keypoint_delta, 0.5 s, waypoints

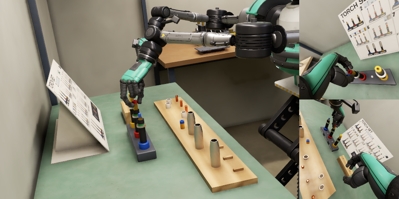R -39 336 1415, 0 100 0, -73 0 -68, 29, tips 15 25 124, 23 69 126, 6 69 125, -10 40 66, -21 39 59. L -96 379 1107, 0 100 0, 82 0 58, 17, tips 15 -31 124, 24 -63 125, 6 -63 125, -10 -41 63, -22 -40 56. Base. Camera 519, -4 32 95, 99 12 0

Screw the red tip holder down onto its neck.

R500501500503500504497500498t500500500i500500500m500500500r500500500l500500500 L499499501480500496525500502t501499500i500511500m500510500r500501503l501501503 B500500500
